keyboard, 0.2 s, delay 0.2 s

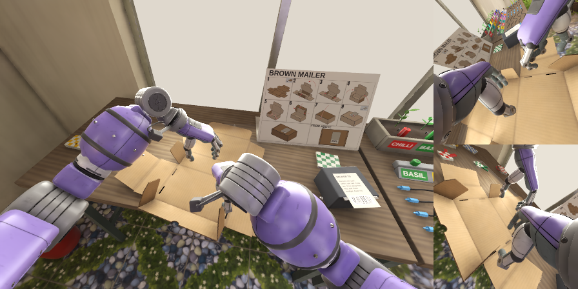R 13 417 232, 0 100 -3, -20 3 98, 36, tips 15 12 112, 15 82 113, 6 44 74, -10 40 66. L -43 407 356, 1 100 -2, -98 1 -18, 56, tips 15 -11 124, 21 -82 126, 4 -82 125, -13 -82 122. Base. Head -1 45. Camera 531, 0 71 71, 100 0 0

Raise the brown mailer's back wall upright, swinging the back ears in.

R> x1 L> x1 B -2 33 -3.0
